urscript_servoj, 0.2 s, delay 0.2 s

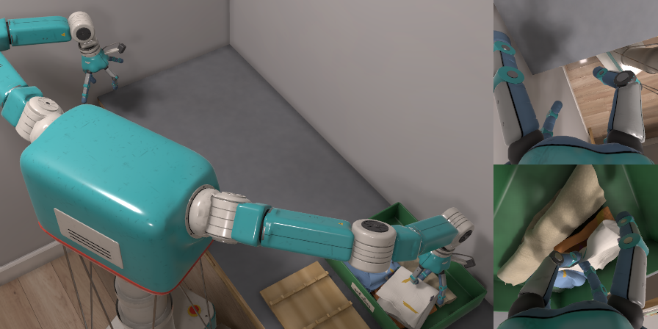R joints 46 91 -73 59 -67 78 1, 324 -697 58, -19 10 -98, -87 44 21, 0, tips 0 1 120, 75 0 122, 0 14 120, -76 0 122. L joints 61 96 -59 120 -78 74 -48, 386 388 182, 8 -13 -99, 4 -99 13, 69, tips 0 41 123, 97 0 108, 0 -42 123, -96 0 109. Torso joints 401. Base. Camera -641 -709 1484, 57 32 -76, 51 -86 2
servoj([0.7947, 1.5828, -1.2688, 1.0327, -1.1736, 1.3660, 0.0239]) # right
rq_move(255) # right
set_thumb([0.000, 0.001, 0.120]) # right
set_index([0.075, 0.000, 0.122]) # right
set_middle([0.000, 0.014, 0.120]) # right
set_ring([-0.076, 0.000, 0.122]) # right
servoj([1.0732, 1.6774, -1.0296, 2.0940, -1.3695, 1.2982, -0.8429]) # left
rq_move(114) # left
set_thumb([0.000, 0.041, 0.123]) # left
set_index([0.097, 0.000, 0.108]) # left
set_middle([0.000, -0.042, 0.123]) # left
set_ring([-0.096, 0.000, 0.109]) # left
set_torso([0.401])
set_base([0.000, 0.000, 0.0000])

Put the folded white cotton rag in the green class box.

servoj([0.7873, 1.5863, -1.2664, 1.0399, -1.1710, 1.3469, 0.0252]) # right
set_thumb([0.000, 0.012, 0.113]) # right
set_middle([0.000, -0.003, 0.110]) # right
set_thumb([0.000, 0.042, 0.123]) # left
set_ring([-0.097, 0.000, 0.108]) # left
set_base([0.000, 0.000, 0.0004])
